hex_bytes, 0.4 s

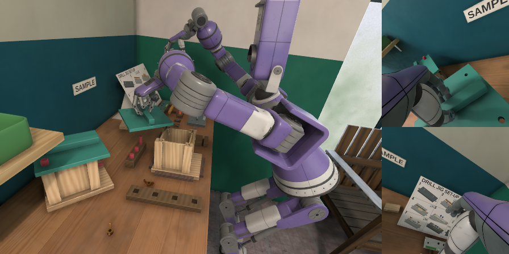R -66 151 1082, 0 100 0, -92 0 38, 96, tips 15 -12 123, 21 106 124, 4 106 125, -13 107 122. L -149 314 725, 0 100 1, 87 0 49, 16, tips 16 -30 124, 25 -62 125, 6 -62 126, -10 -43 56. Base. Camera 516, 5 45 89, 99 -11 0

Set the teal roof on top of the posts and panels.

8008008008008008000008008008008008008008008008008008008007538317F57F37F845EFAB800800800800800800800800800800800800800800800
